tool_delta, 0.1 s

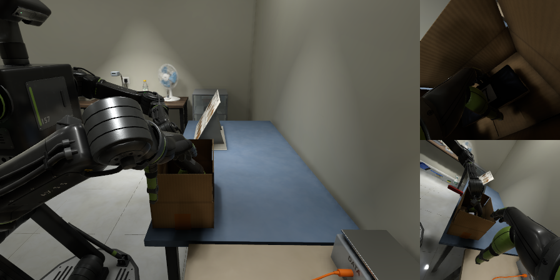R -91 237 403, 1 95 31, 27 -30 91, 96, tips 15 -12 123, 21 105 124, 5 106 125, -13 107 121, -28 104 102. L -73 452 648, -18 98 1, -98 -18 0, 90, tips 15 6 125, 21 -99 125, 4 -99 125, -12 -99 122, -28 -100 105. Base. Camera 498, 0 37 93, 100 0 0

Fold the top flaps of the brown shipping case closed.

R500500500t500500500i500500500m500500500r500500500l500500500 L500503484500500500501t500501500i500500500m500499500r500500500l500500500 B500500500
